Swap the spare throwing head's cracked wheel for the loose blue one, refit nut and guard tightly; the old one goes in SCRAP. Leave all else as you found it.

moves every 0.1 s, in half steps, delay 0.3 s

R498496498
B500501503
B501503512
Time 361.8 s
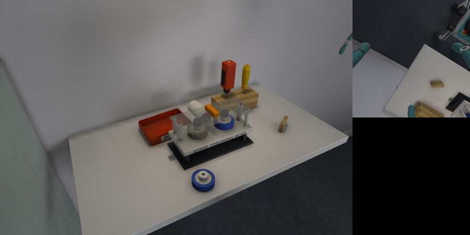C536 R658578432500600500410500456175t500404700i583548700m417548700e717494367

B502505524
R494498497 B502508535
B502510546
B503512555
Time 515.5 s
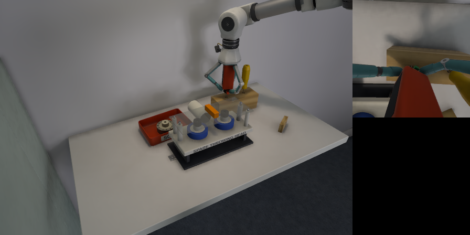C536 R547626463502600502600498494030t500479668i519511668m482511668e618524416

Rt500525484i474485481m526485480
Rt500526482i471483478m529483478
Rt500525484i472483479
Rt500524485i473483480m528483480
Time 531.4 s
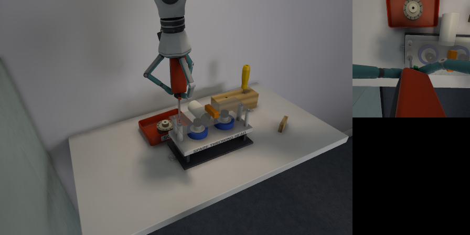C536 R499589400503600499600497495025t500482665i518508667m485513667e580482409

R580518601502490498500
R584520601502488498500
R584518601502488500500
R584518601502490500500
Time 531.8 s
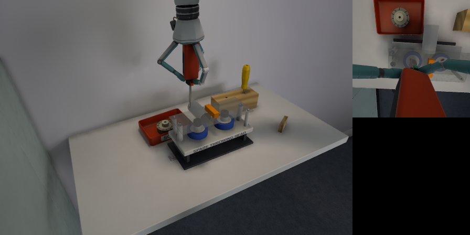C536 R510589415503600499600497500025t500482665i518508667m485513667e594489414

R582518603502490498500
R582518603502490498500
R582518601502490498500
R582518599502488498500
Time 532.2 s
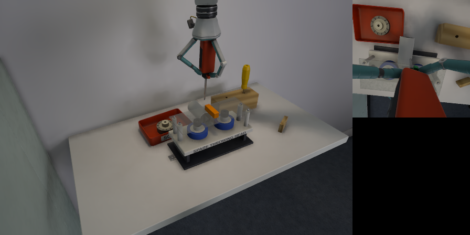C536 R524593433502600499600498506025t500482665i518508667m485513667e609502416

R582520599502488498500
R576524590502490498500
R565530578502490498500
R545536551
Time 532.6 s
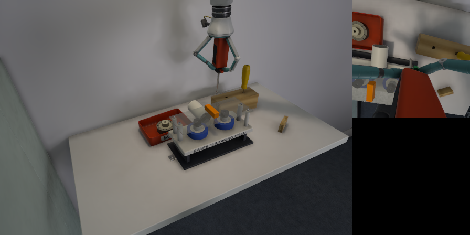C536 R538597451502600499599498513025t500482665i518508667m485513667e617512416

R526534526502494500500
R511524508
hold
hold
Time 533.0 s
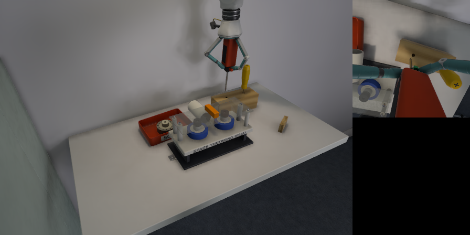C536 R546604462503600499598497517025t500482665i518508667m485513667e619511415

hold
hold
Ri471484480m527482479
hold
R503494494
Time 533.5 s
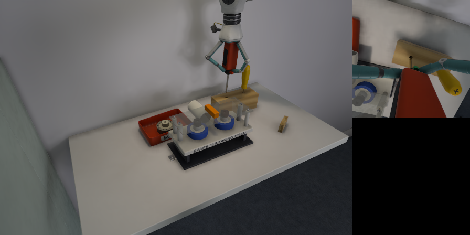C536 R546606463503600500598497518025t500482665i518508667m485513667e619512415

hold
hold
hold
R503500496500500498500
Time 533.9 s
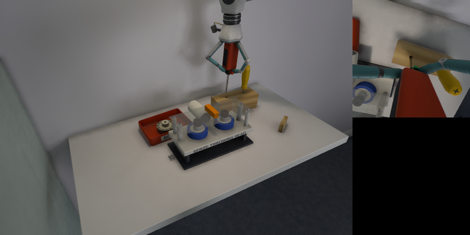C536 R547606462503600500598497518025t500482665i518508667m486513667e619511415

R502510498499500496500
R502518498
R502524498
R503530496
R503536494
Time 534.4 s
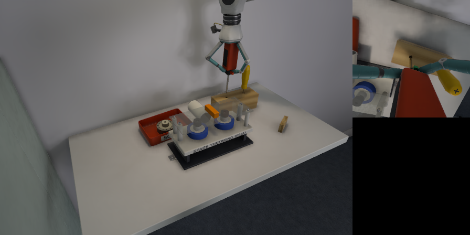C536 R547607462504600500598496518025t500482665i518508667m486513667e618515416

R503540494
R501542496i471483480
R501542496
R503540496
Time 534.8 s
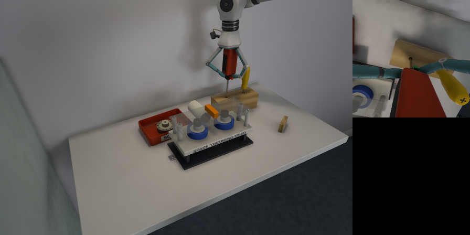C536 R547613463505600499598496518025t500482665i518508667m486513667e618519416

R503536496
R503530496
R503524496
R503518496
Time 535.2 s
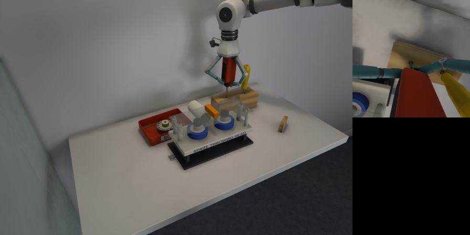C536 R547621463505600499598496518025t500482665i518508667m486513667e617524417

R501510496
hold
hold
hold
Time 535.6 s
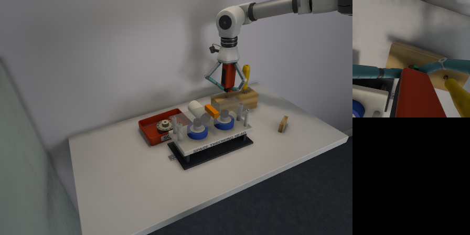C536 R547626463505600499598496518025t500482665i518508667m486513667e617528417

R503498496t500518489i477486486m521486485
Rt500506496i491495496m508495496
Rt500499500i500500501m500500501
Rt500499500m499500500
Rt500499500i501501500m499500500
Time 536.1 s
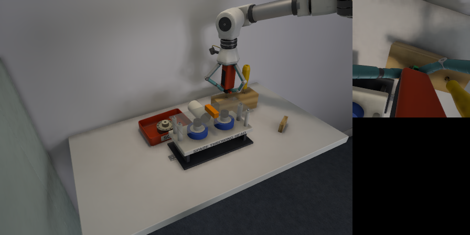C536 R547626463505600499598496518026t500481665i518508667m486513667e617528417

Rt500499499m498501499
R503498496t500495500i505503500m494503500
Rt500487511i510507505m487505505
Rt500483526i517512522m485505520
Rt500488529i514511532m491502527
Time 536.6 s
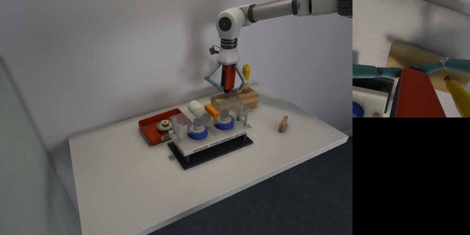C536 R547626463504600499598496518034t500477665i521510668m482515668e617528417

Rt500497517i503504524
Rt500497508i498500514m496501511
Ri496498506
Ri498499503
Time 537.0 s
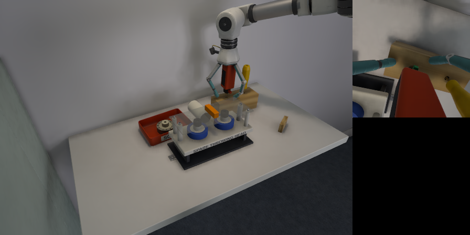C536 R547626462504600499598496518071t500460697i540524700m467520695e617528417

Rt500499500i498499500
Ri498499499
R503502496498500500500i499499498
Ri499499497
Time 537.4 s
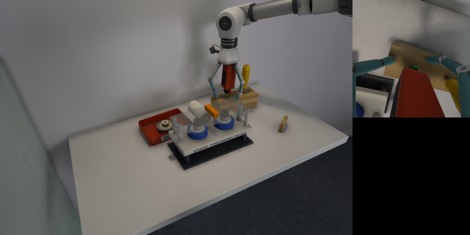C536 R547626463505600500598495518073t500457700i537522705m462522699e617528417

hold
Ri500500497
R501498496i502501498
hold
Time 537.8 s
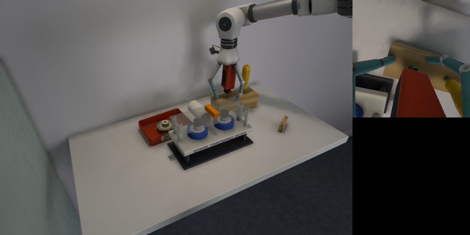C536 R547626463505600500598495518073t500457699i535521701m462522699e617529417

hold
R503492496
R503488496
R503482496
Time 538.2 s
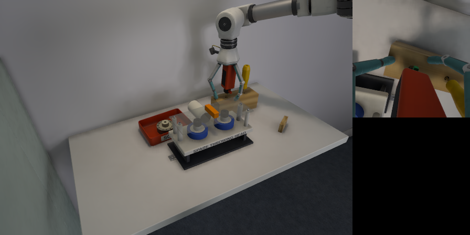C536 R547626463505600499598495518074t500457699i537522699m462522699e617529417

R503476496500502500500
R503470496502510502500
R503466496502522502500
R503470494501538504500
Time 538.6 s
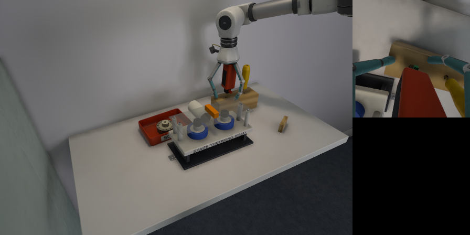C536 R547624463505600499598495518074t500457699i537522699m462522699e617527417

R503478494501548506500
R505484495501546506500
R505488495501538506500
R503490494501524504500
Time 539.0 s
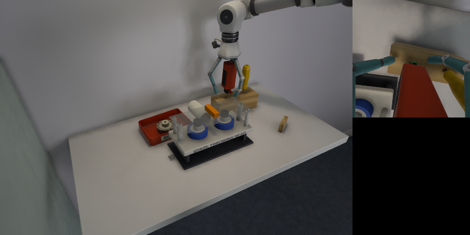C536 R547620462503600499600497500074t500457699i537522699m462522699e618520417

hold
hold
hold
hold
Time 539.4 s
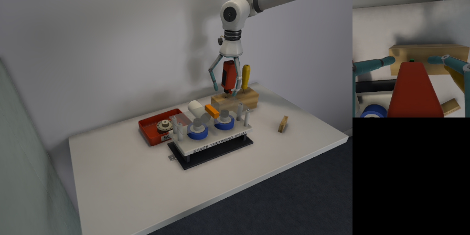C536 R547619462500600500598500483074t500457699i537522699m462522699e618515416

Rt500513501i488493501m512493501
Ri489493502
Rt500514500i489493501m512493500
Rt500510499i488493499m513493499
Ri487493499m514492499
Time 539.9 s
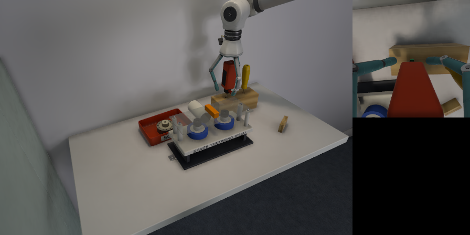C536 R547619462500600500598500482053t500467700i528517701m471517700e618515416

Ri489494499m514492498
Rt500503500i487493498
Rt500505500i487491497
Rt500507499i488492497
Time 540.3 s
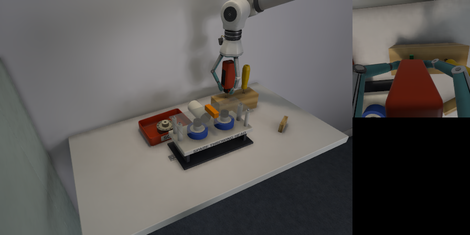C536 R547619462500600500598500482031t500476700i518511701m482510700e618515416

Rt500509498m508498498
Rt500511498
Rt500512497
hold
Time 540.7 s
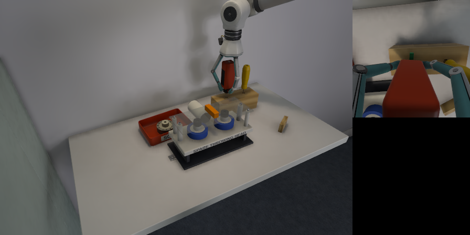C536 R547619462500600500598500482030t500476700i517511701m482509700e618515416

hold
hold
hold
R500498498
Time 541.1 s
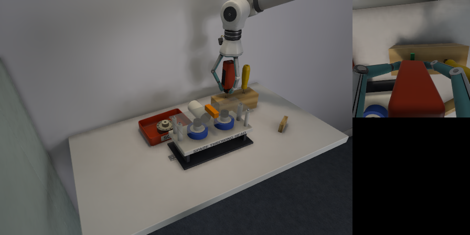C536 R547619462500600500598500482030t500479700i517513702m482511700e618515416

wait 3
Rt500488500i512507500m488507500
Rt500487500i513508500m487507500
Rt500486500i514508501m486508501
Rt500486499i513506499m487507499
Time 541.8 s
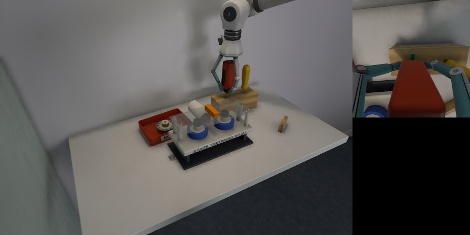C536 R547619462500600500598500482030t500479700i517513702m482511700e618515416

Rt500490500i508502498m493504499
Rt500495500i504500498
hold
Rt500501500m501499500
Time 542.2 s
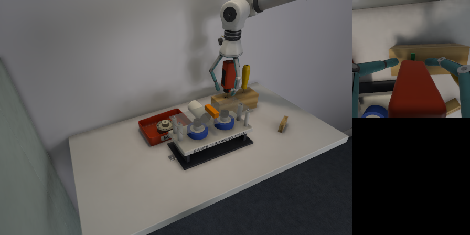C536 R547619462500600500598500482070t500459699i535522701m464521700e618515416

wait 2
R503482496t500497500i503501499m497502500
R503464496
R501438496i503501500
R501418496t500499500
R501398496m499500500
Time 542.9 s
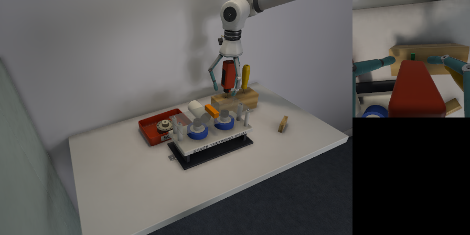C536 R547618462500600500598500482076t500455699i538522700m462522700e618513416

R503386496
R503378496
R503380496
R501388496
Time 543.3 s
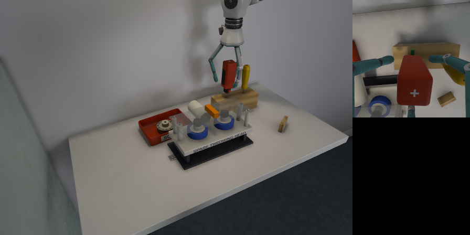C536 R547604462500600500598500482080t500454699i540523700m460523700e619504414

R501402496
R501424496
R503446496
R503468496
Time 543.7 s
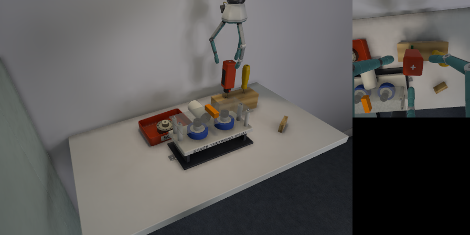C536 R547585462500600500598500482080t500454699i540523700m460523700e620496411

R503484496
hold
hold
hold
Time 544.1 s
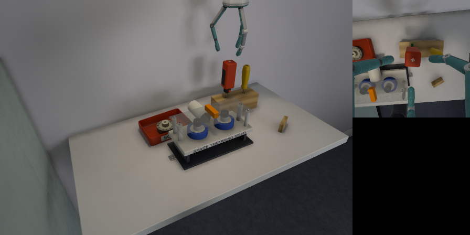C536 R547577462500600500598500482080t500454699i540523700m460523700e620493410

hold
hold
hold
hold
